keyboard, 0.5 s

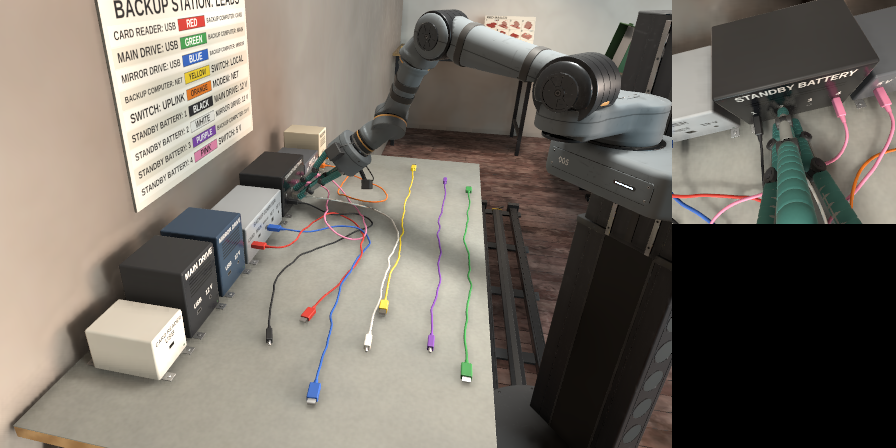R -83 503 1185, -72 67 17, -13 -37 92, 13. Base. Camera 552, 1 45 89, 100 -1 0

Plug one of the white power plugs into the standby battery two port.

> f1 z11
